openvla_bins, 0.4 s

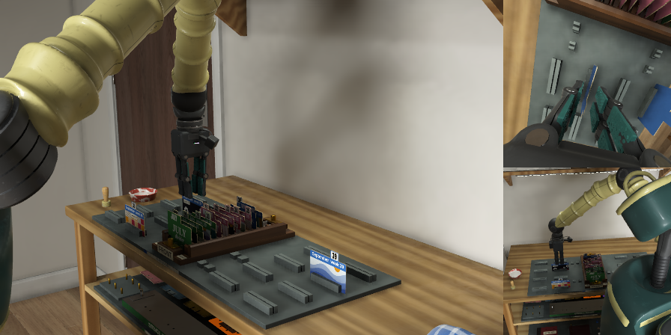R -146 51 1718, 2 97 24, -83 15 -54, 24. Camera 541, -2 -97 -24

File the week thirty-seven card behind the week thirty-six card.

128 129 128 128 126 128 0
